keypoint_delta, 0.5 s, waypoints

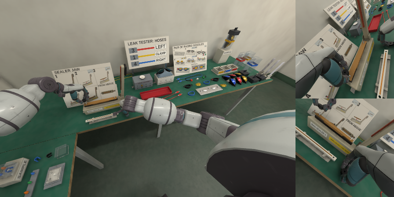R -170 686 474, -1 100 0, -44 0 90, 18, tips 21 36 153, 34 74 154, 9 74 154. L -466 572 509, -1 100 0, -38 0 -93, 19, tips 21 -38 153, 34 -77 155, 9 -77 154. Base. Camera 707, 0 74 67, 100 0 0

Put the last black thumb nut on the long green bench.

R500501500493499513506499487t501509498i499495498m501497499 L482502453506499513494499485t501492498i499505498m500502499 B500500500
